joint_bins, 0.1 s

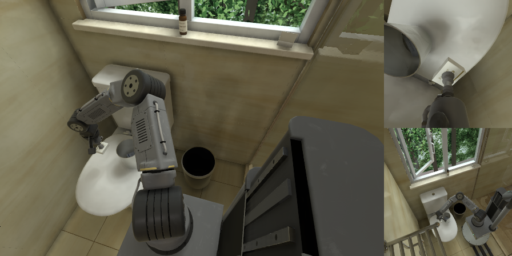R joints -111 -63 -124 99 -63 55 54, 498 -238 156, 1 0 -100, 65 76 0, 0. Torso joints 274. Camera -40 79 863, 16 -60 -78, -97 -26 0

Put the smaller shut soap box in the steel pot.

142 135 130 141 128 124 125 0 128
